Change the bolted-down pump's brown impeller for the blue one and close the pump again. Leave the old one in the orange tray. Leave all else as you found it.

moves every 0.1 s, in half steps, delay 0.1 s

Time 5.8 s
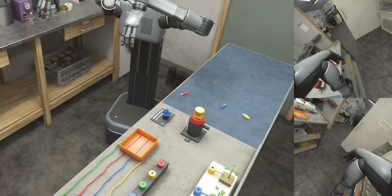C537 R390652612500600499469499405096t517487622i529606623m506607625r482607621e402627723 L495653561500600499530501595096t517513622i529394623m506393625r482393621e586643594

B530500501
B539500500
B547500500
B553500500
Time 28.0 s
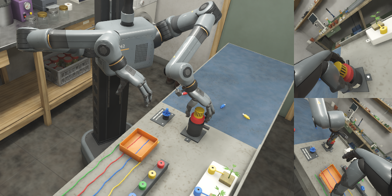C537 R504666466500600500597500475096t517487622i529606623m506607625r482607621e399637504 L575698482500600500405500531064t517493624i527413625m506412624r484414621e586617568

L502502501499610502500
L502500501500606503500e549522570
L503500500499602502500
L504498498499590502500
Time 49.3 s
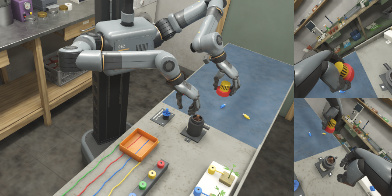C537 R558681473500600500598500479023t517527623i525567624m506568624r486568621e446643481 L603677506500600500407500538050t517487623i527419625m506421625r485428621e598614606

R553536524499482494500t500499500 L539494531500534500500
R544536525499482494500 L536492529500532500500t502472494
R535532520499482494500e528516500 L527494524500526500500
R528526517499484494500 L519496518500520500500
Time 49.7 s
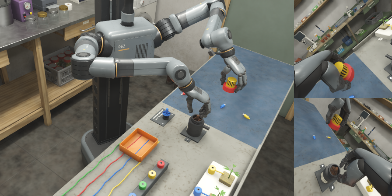C537 R573690479504600500600496493026t517526624i525568625m506568624r486568621e456648480 L613675513500600500422500563050t517487623i527419625m506421625r485428621e603624620

R515512510498490496500 L509498507500510500500
R503504502
hold
hold
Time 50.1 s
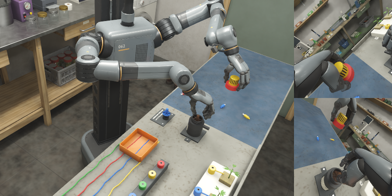C537 R577693482506600500600494501026t517526624i525568625m506568624r486568621e459649480 L616675515500600500429500570050t516487623i527419625m506421625r485428621e603627625

L500498500500500500500
L502500501
R500506500t500505500i499494500m500495500r500495500
R497522498
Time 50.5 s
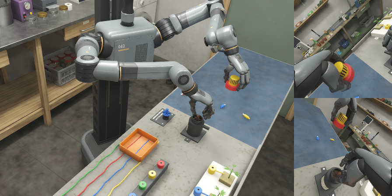C537 R577693481506600500600494501026t517526624i525568625m506568624r486568621e459649480 L616675515500600500429500570050t516487623i527419625m506421625r485428621e603627625

R494524498t500505500i499493500m500495500r501494500
R496514499t500505500i499493500m500495500r501494500
Rt500505500i499493500m500495500r501494500
R500500500t500505500i499493499m500495500r501494500 L499498502t504471494
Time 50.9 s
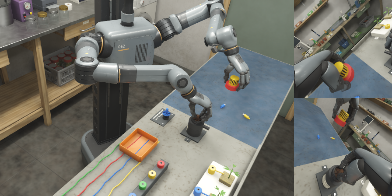C537 R576697481506600500600494501013t517531624i525561625m506562625r486562621e459651480 L616675515500600500428500570050t516487623i527419625m506421625r485428621e603627625

Rt500505500i499493499m500495500r501494500
Rt500500499i500498499m500495500r501494500
Rt500500499m500495500
Rt501506499i500495499m500500499r500495499
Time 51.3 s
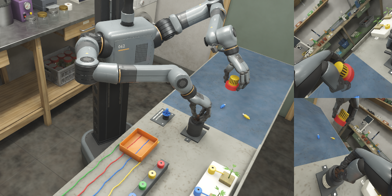C537 R576697481506600500600494501006t517533624i524556626m506556625r487554621e459651480 L616675515500600500428500570050t516487623i527419625m506421625r485428621e603627625

Rt501515497i499492498m500499499
Rt502518495i499490497m500498498
Rr500499500
Ri499488496m500495498r500499500
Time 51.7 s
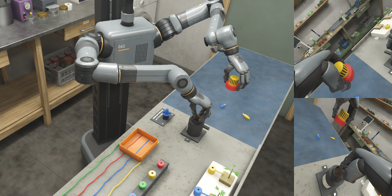C537 R576697481506600500600494501003t516536624i524556626m506555624r487549621e459651480 L616675515500600500428500570050t516487623i527419625m506421625r485428621e603627625

hold
Lt505471494
R500494500
R500484500
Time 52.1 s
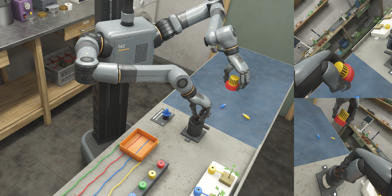C537 R576697481506600500600494501002t516536624i524556626m506555624r487548621e459651480 L616675515500600500428500570050t516487623i527419625m506421625r485428621e603627625

R500466500
R500448500
R492436497
R481432492
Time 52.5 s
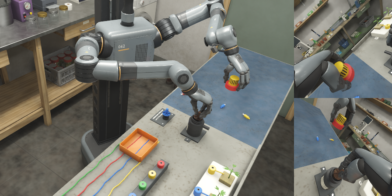C537 R576691481506600500600494501002t516536624i524556626m506555624r487548621e459649480 L616675515500600500428500570050t517487623i527419625m506421625r485428621e603627625

R457448481e460476502
R425478469e432488499
R404502460t503516495i499488495e410500500
R398508458
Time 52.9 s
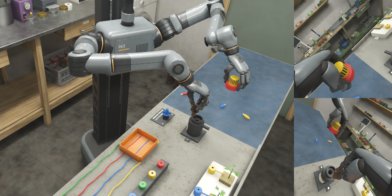C537 R567680477506600499600494501002t516536624i524556626m506555624r487548621e450645480 L616675516500600500428500570050t517487623i527419625m506421625r485428621e603627625

R400508459t504518494i499487495
R401510460t504520493i499486495m500495498
R401508460t504521492i499485494m500494497
R400508459e422494530
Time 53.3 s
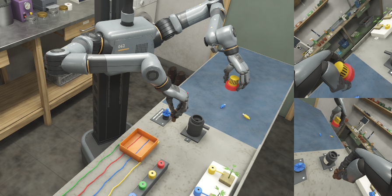C537 R545682468507600500600493501002t516536624i524556626m506555624r487548621e430646482 L615675515500600500428500570050t517487623i527419625m506421625r485428621e603626625

R400510459
R404512460
R418526465500500503500 Lt502471494
R440548476t504517494i499487495m500495498
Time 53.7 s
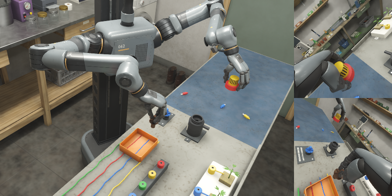C537 R524684459507600500600493501002t516536624i524555626m506554624r487548621e414646489 L615674515500600500428500570050t517487623i527419625m506421625r485428621e603627625

R466558485t504514495i499488495m500496498
R485556493
R496540499
R499520502
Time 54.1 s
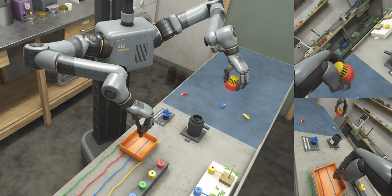C537 R515695455506600500600494501002t516536624i524555625m506554624r487548621e408648492 L615675515500600500428500570050t516487623i527419625m506421625r485428621e603627625

hold
R502498501
hold
hold
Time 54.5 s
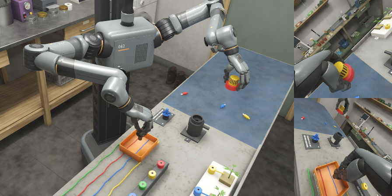C537 R515698455506600500600494501002t517536624i524555625m506554624r487548621e408649492 L615675515500600500428500570050t516487623i527419625m506421625r485428621e603627625

R500520500
R500540500
R500544500 Lt504471495m500511497
R500536500
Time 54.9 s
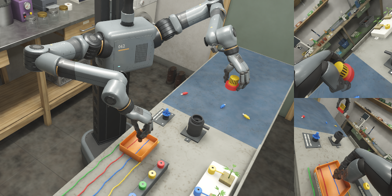C537 R515702455506600500600494501002t517536624i524555625m506554624r487548621e408650492 L616675515500600500428500570050t516487623i527419625m506421625r485428621e603627625

R499526502
R499518502e500498500
R499510502
R500502500
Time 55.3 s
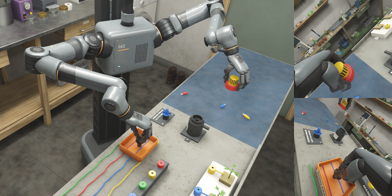C537 R515708455506600500600494501002t517536624i524555625m506554624r487548621e408652491 L616675515500600500428500570050t516488624i527420625m506422624r485428621e603627625

hold
hold
R500500500501502498500t501508498i499494498m500499499
R500500500501504498500t499500500i500499500m500499500
R500500500500504500500t500499500i500501500m500501500r500501500
